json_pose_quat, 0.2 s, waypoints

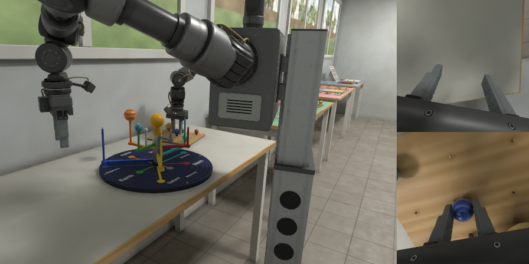R 492 -503 36, 0 0 -100, 100 -8 0, 31. L 474 371 231, 0 0 -100, -77 64 0, 65. Base. Camera -93 995 469, 29 -92 -26, -95 -30 3
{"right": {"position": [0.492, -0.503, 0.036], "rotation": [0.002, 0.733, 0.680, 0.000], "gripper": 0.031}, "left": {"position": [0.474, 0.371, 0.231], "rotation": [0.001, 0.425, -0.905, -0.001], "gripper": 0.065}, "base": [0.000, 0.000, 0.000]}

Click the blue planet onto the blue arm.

{"right": {"position": [0.493, -0.502, 0.048], "gripper": 0.019}}
